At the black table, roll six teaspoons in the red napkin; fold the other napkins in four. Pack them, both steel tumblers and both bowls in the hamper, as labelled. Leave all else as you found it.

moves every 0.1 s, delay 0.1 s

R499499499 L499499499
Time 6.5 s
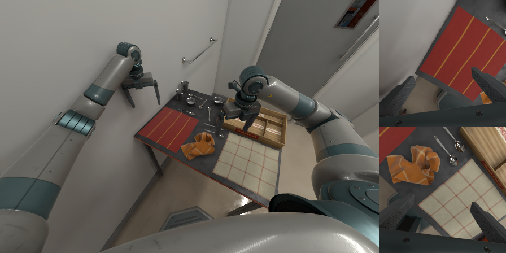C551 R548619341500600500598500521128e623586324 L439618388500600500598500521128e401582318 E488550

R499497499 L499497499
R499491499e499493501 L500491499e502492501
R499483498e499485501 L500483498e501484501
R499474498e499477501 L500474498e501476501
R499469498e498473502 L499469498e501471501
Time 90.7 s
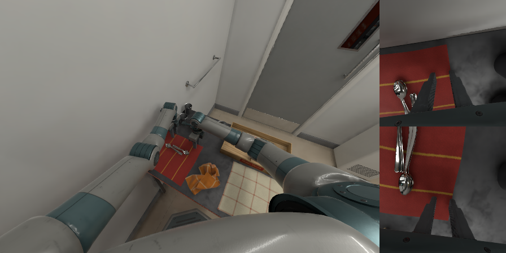C551 R511695368500600500549500587028e580626320 L470695391500600500548500587030e454615307 E488550

R499503499 L500502499
R499502499 L500502498
hold
R500500499
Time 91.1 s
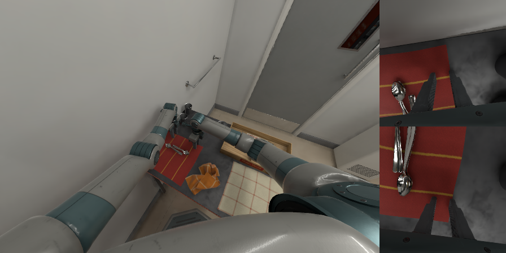C551 R511696368500600500549500587028e580627319 L470696391500600500548500587030e455614308 E488550

hold
L499499498
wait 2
R499500499 L499500498
R499501499
L499501498
hold
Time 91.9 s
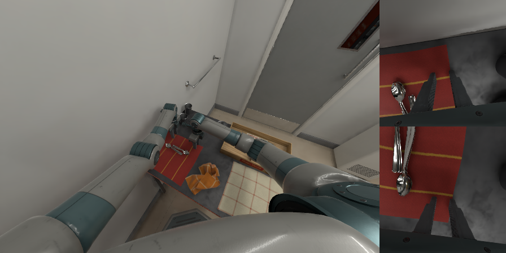C551 R511696368500600500549500587028e580627319 L470696391500600500548500587030e455614308 E488550

hold
hold
L499500498
R500501499500500500497 L499500498500500500495
hold
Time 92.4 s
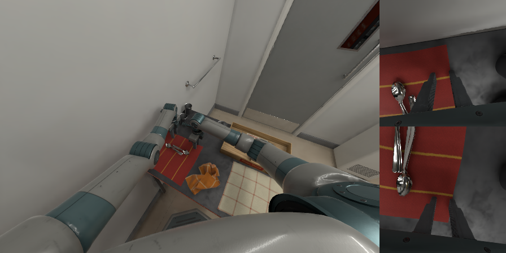C551 R511696369500600500549500587027e580627320 L470696391500600500549500587030e454614308 E488550

hold
hold
hold
hold
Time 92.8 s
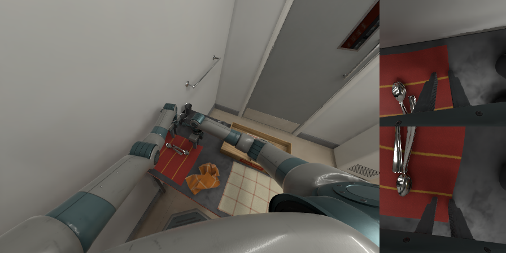C551 R511696369500600500549500587025e580627320 L470696391500600500549500587025e455614308 E488550

hold
hold
hold
hold
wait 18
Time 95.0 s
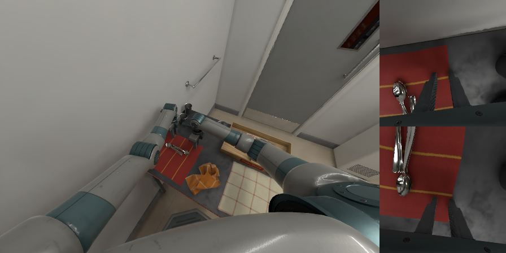C551 R511696369500600500549500587025e580627319 L470696391500600500549500587025e455614308 E488550

hold
hold
hold
hold
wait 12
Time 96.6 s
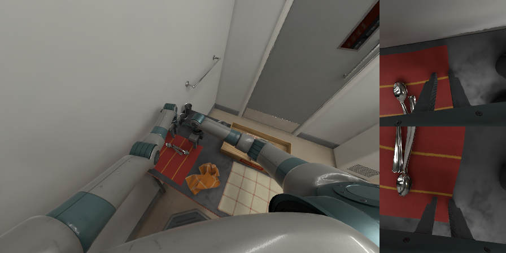C551 R511696369500600500549500587025e580627319 L470696391500600500549500587025e455614308 E488550

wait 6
R500500498500500500495 L499500498500500500495
hold
hold
R499501499
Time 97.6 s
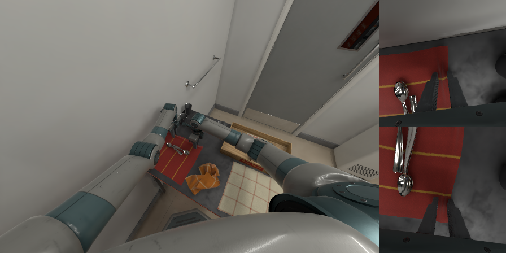C551 R511696368500600500549500587020e580627319 L470696391500600500549500587020e455614308 E488550

hold
hold
hold
hold
hold
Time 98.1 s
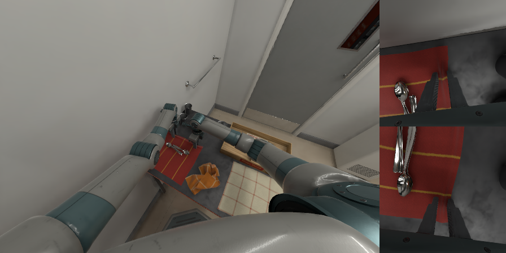C551 R511696369500600500549500587020e580627319 L470696391500600500549500587020e454614308 E488550

hold
hold
hold
hold
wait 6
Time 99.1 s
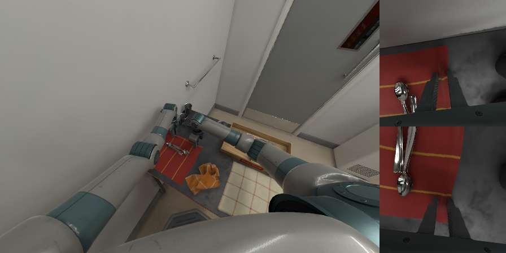C551 R511696369500600500549500587020e580627319 L470696391500600500549500587020e454614308 E488550

hold
hold
hold
hold
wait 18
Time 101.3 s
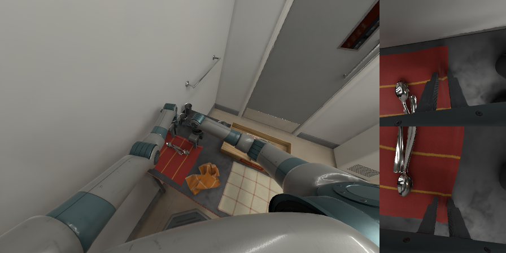C551 R511696369500600500549500587020e580627319 L470696391500600500549500587020e454614308 E488550

hold
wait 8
R500500499500500500495 L499500498500500500495
hold
hold
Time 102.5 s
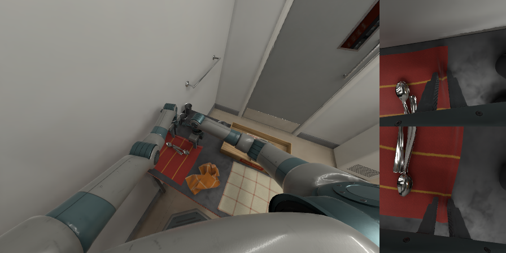C551 R511696369500600500549500587019e580627319 L470696391500600500549500587015e454614308 E488550

hold
hold
hold
hold
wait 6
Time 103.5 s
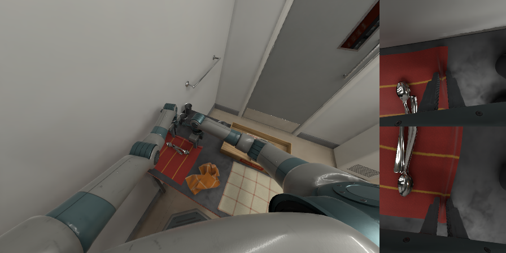C551 R511696369500600500549500587016e580627319 L470696391500600500549500587015e455614308 E488550

hold
hold
hold
hold
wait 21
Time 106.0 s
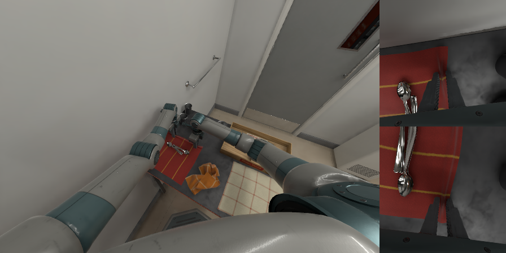C551 R511696369500600500549500587015e580627319 L470696391500600500549500587015e455614308 E488550

hold
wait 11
R499501498500500500495 L499500498500500500495
hold
hold
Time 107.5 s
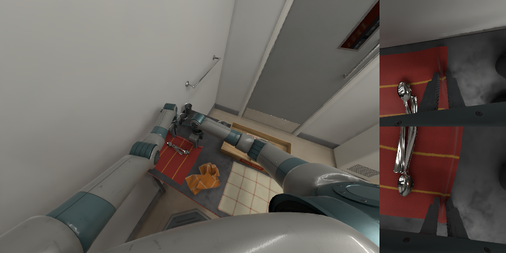C551 R511696369500600500549500587010e580627319 L470696391500600500549500587012e455614308 E488550

R500501499500500500497
hold
R500500499500500499505
hold
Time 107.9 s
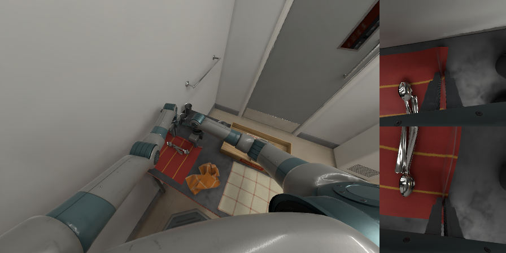C551 R511696369500600500549500587005e580627319 L470696391500600500549500587010e455614308 E488550

hold
hold
hold
hold
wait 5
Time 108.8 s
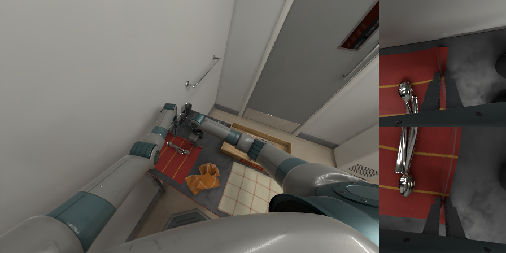C551 R511696369500600500549499587010e580627319 L470696391500600500549500587010e455614308 E488550

hold
hold
hold
hold
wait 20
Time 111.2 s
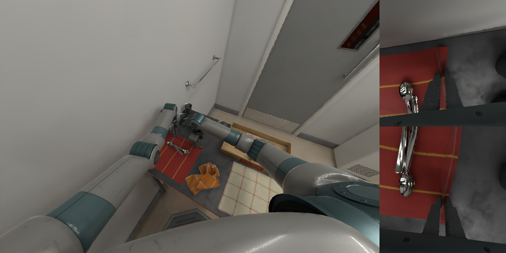C551 R511696369500600500549499587010e580627319 L470696391500600500549500587010e455614308 E488550

hold
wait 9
R499501499500500500497 L499500497500500500497
hold
hold
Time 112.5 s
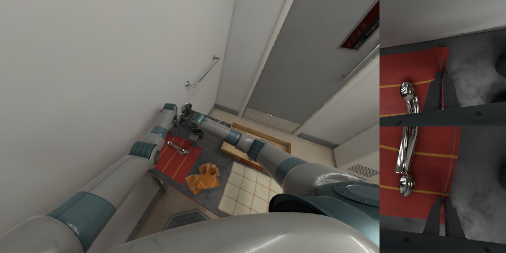C551 R511696369500600500549499587005e580627319 L470696391500600500549500587005e455614308 E488550

L499500498
R500500498500500500495 L499500498500500500495
hold
hold
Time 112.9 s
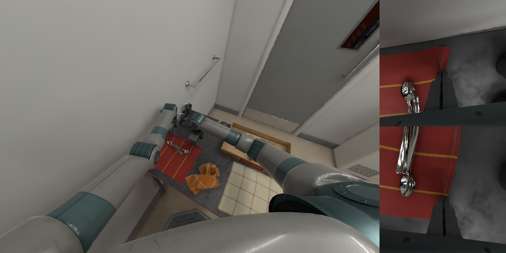C551 R511696369500600500549500587002e580627320 L470696391500600500549500587002e454614308 E488550

hold
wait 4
R499496498501500499500 L499495498501500499500
R499491497502500499500 L498490497502500499500
R498484497504500498500 L498484496504500498500
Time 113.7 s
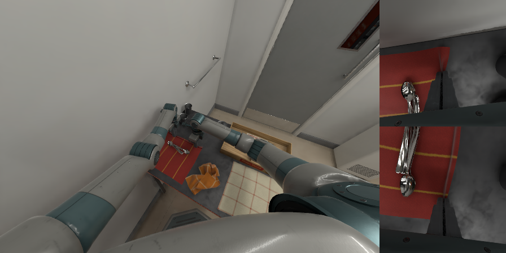C551 R511696368500600501549499587002e580627319 L470696391500600500549500587002e454615308 E488550

R498480496505500497500 L498480495505500497500
R497479495505500497500 L497479494506500497500
R496480494506500496500 L496480494506500497500
R496482493506500496500 L496482493506500496500
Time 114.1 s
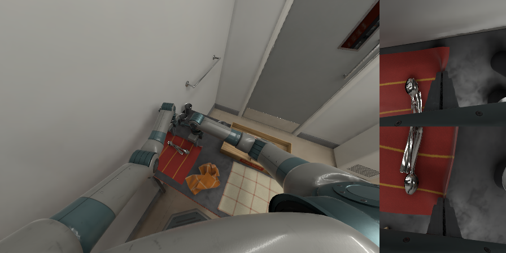C551 R510691367503600506549494587002e581626320 L470691390503600506548493587002e453622302 E488550

R495485492507500496500 L496485492507500496500
R495486491507500496500 L495487491507500496500
R494488490507500496500 L494488489507500496500
R494488489508500495500 L494489489507500496500
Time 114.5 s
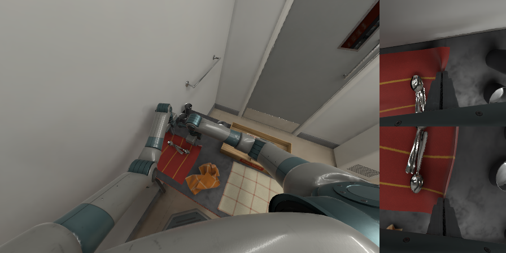C551 R509686365507599513548485586002e580626320 L468685388507599514548485586002e451629295 E488550

R494489489508500495500 L494490489508500495500
R494491488508500495500 L493492489508500495500e490518479
R493494487507500495500 L492494488508500495500e489518478
R492497486507500495500 L492496487508500496500
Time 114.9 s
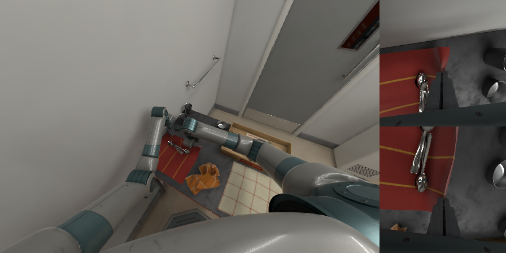C551 R507682362512597522547475584002e578627320 L467682385512597522547475585002e449636287 E488550

R492498486507500495500 L493497486508500496500
R493498486508500496500 L492499485507500496500
R493498486508500496500 L492499485507500496500
R492500485508500496500 L493500486507500495500
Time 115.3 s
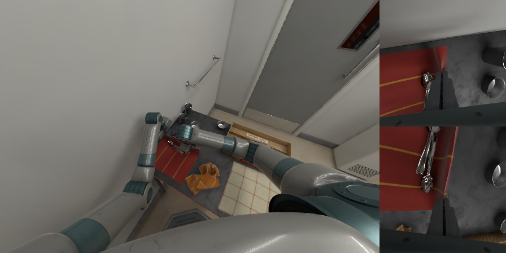C551 R505681358518594530546465582002e575629319 L464681380517594531546465582002e446642278 E488550

R492501486508500495500 L493501486508500496500
R492503486508500495500 L492503486508500496500
R492504487508500496500 L493505486508500496500
R493506487508500496500 L492506487508500495500
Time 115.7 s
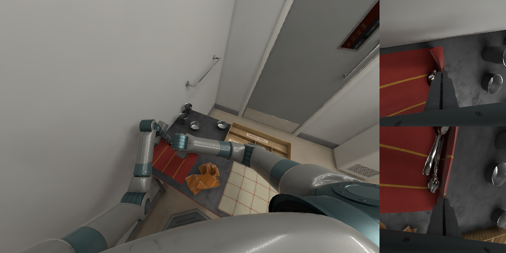C551 R502682353522589539543455578002e571632317 L462682376521590539544456578002e444648269 E488550

R493506487508500496500 L493507487508500495500
R493507486507500496500 L493507487508500495500
R493508486507500496500 L493508486508500496500
R494510487507500496500e487504496 L493510487507500496500
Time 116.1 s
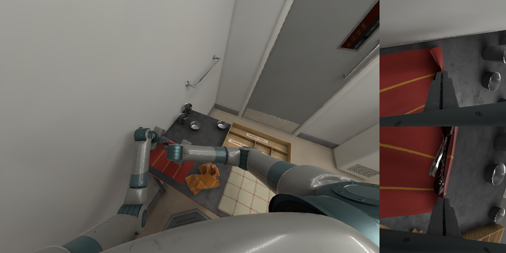C551 R500684349526584547541446574002e566634314 L459684372526584547541447574002e443652259 E488550

R494511488507500496500e487498504 L494511488507500496500
R495511490506500497500e487494509 L495511490506500497500
R495510491504500497500e488492511 L495510491505500497500
R496508493503500498500e490494509 L497508493504500498500
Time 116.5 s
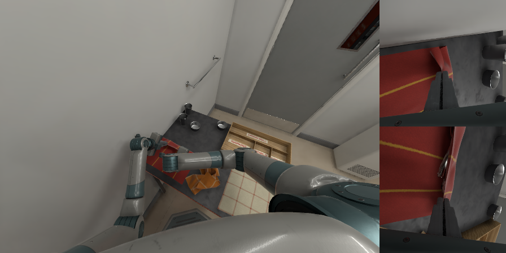C551 R498688346530579554539439569002e562635315 L457688368530579553539439569002e441655250 E488550

R498506494e492495507 L497506495503500498500
Re496497504 L499503496
R500501498501500500500
hold
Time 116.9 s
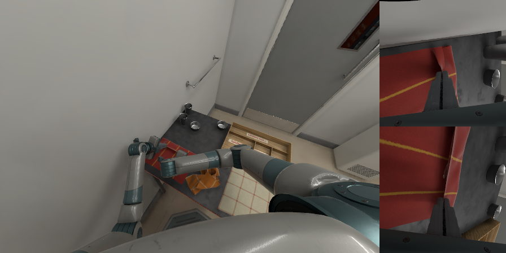C551 R497690344531577556537436567002e559633317 L456690366532577556537436567002e440656245 E488550

hold
hold
hold
hold
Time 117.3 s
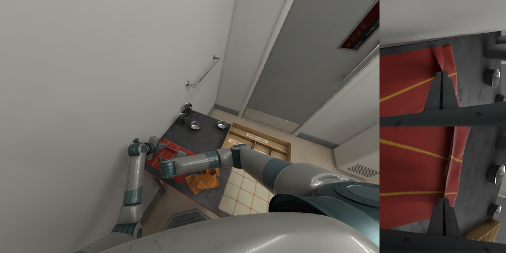C551 R497690344531577556537436567002e559633317 L456690366532576556537436567002e440656245 E488550

L501499500
hold
hold
hold
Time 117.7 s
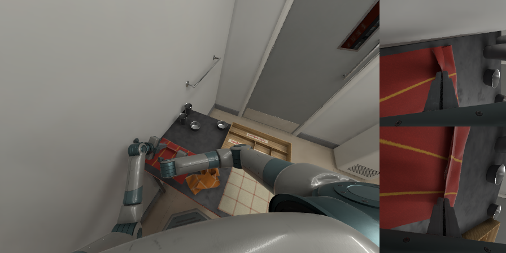C551 R497690344531577556537436567002e559633317 L456690366532576556537436567002e440656245 E488550

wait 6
R500500498 L500501498
R499501496500500500518 L499502497500500500518
R498501495e496496505 L499501496
R498499496e494491510 L498498496
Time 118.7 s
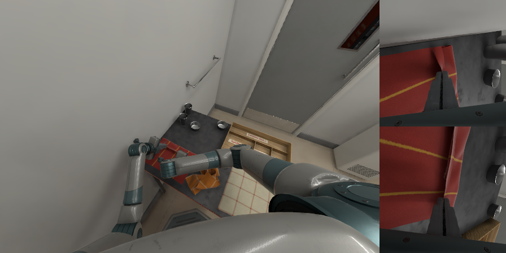C551 R497691343531577556537436567009e559633317 L456691366532577556537436567004e440656245 E488550

Re494489513
R499498497 L499497497
R499498497e496493508
R498496496500500500505e495490510 L499497497500500500505
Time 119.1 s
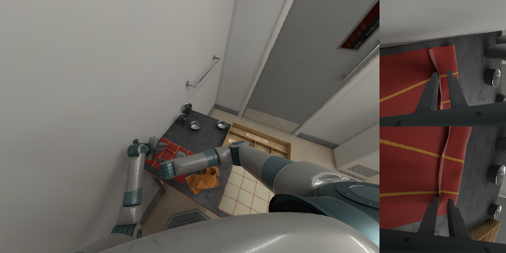C551 R496691343531576556537435567020e558630320 L456691365532577556537436567020e440656244 E488550

R496492493e486474525 L497493494
R495488489500500500505e479465533 L495488490500500500505
R494485487e474460535 L493484486
R494484486e475465528 L492484485
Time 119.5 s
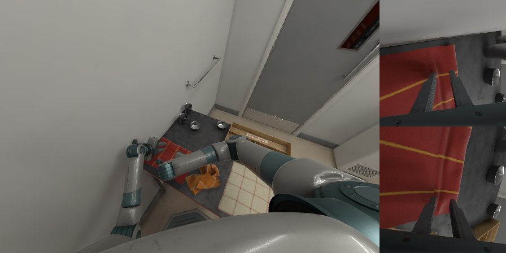C551 R495689341531576557537435567030e554624326 L455689364532577556537436567030e439656243 E488550

R496488489e481476518 L495488489
hold
hold
hold
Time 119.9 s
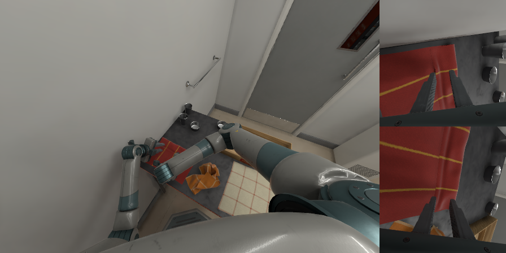C551 R493685337531576557537435566030e547615334 L453685360532577556537436567030e438656241 E488550

hold
L500499499
R500499499
hold
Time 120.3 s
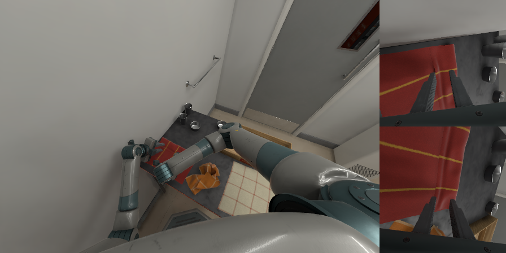C551 R493685337531576556537436567030e547615334 L453685360532577556537436567030e438656241 E488550

L500499499
L500499499
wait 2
R500497499 L500496499
R500490499e500490501 L500490499e499491501
R500481499e500481501 L500481499e499482501
R501473500e500474501 L501474499e499474501
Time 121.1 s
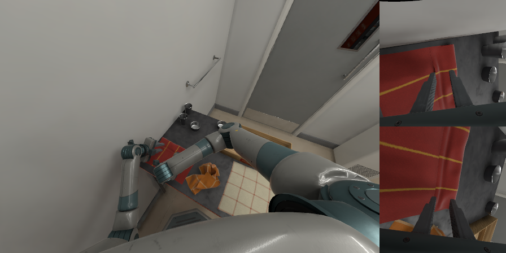C551 R493684337531576556537436567030e547615334 L453684360532577556537436567030e438656241 E488550

R501472499e501473500 L501472499e499473501
R501476499e500475500 L501475499e499474500
R501484499e500482500 L500483499e500482501
Re500491500 Le500490501
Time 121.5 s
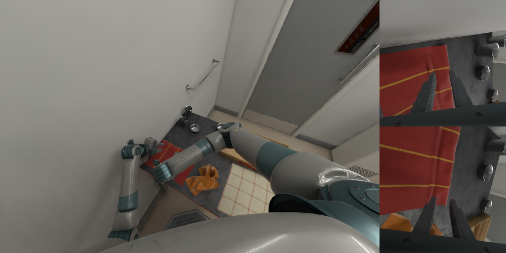C551 R493684337531576556537436567030e547615334 L453684360532577556537436567030e438656241 E488550

hold
hold
R498500497498500501500 L499500497499500502500
R497501494495500502500e500493505 L498501495496500503500
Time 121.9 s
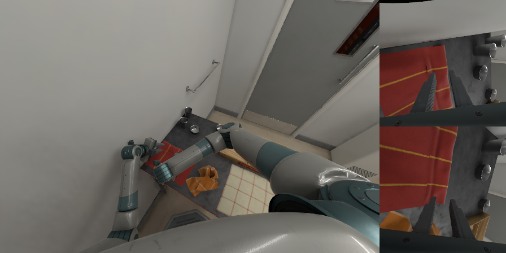C551 R493685337531576556537436567030e547615333 L453685360532577556537436567030e438656240 E488550

R494504491492500504500e500488509 L496504491493500505500
R493505489490500506500e501482513 L494505488490500506500
R491508486487500508500e504482513 L492508484487500507500
R490509483485500509500e510487509 L491509482485500509500
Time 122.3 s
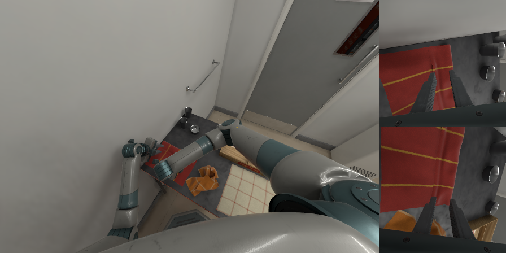C551 R491686334528583549540444572030e547612336 L451686357527583549540444572030e437656242 E488550

R488509480483500509500 L490510480483500510500
R487510478481500510500 L489510478482500511500
R487509479481500510500 L488509478482500510500
R487509480482500510500 L489508479482500510500
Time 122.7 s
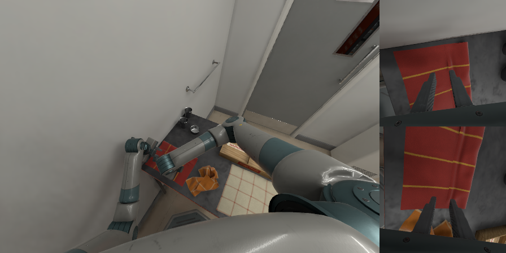C551 R487690328518593532545463581030e551609338 L448690350517593533546463581030e436655247 E488550

R488507482484500509500 L490507481484500509500
R490507483486500509500e519510494 L491506483485500508500
R491506485488500508500e517510494 L492506484487500507500
R493505486489500507500e515509494 L493505486489500506500
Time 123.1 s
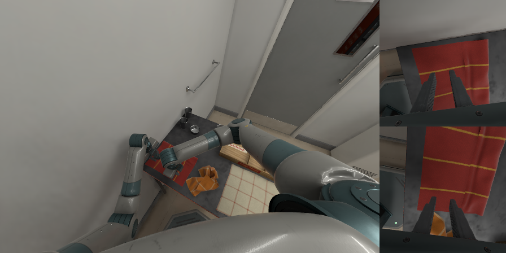C551 R483693322508599514548484586030e557611337 L444693344508599515548483586030e435653253 E488550

R493503489491500506500 L495504488491500505500
R494502491492500505500 L495502490492500505500
R495502492494500504500 L496501492494500504500
R496501494496500503500 L497501494495500503500
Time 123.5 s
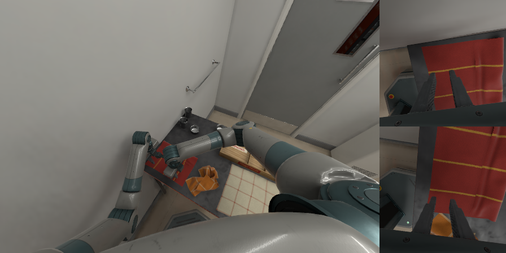C551 R481694319502600503549497587030e561614335 L442694341501600504549496587030e434652257 E488550

R498501496497500501500
hold
L500499498
hold
